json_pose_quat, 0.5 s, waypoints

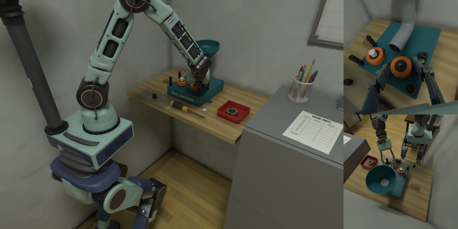R 506 -199 895, 65 35 -68, 47 -88 0, 65. Base. Camera -446 -622 1425, 70 43 -57, 50 -86 -2
{"arm": {"position": [0.506, -0.199, 0.895], "rotation": [0.098, -0.888, -0.224, -0.388], "gripper": 0.065}, "base": [0.000, 0.000, 0.000]}

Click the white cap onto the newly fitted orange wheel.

{"arm": {"position": [0.498, -0.207, 0.938], "rotation": [0.096, -0.890, -0.224, -0.384], "gripper": 0.060}}
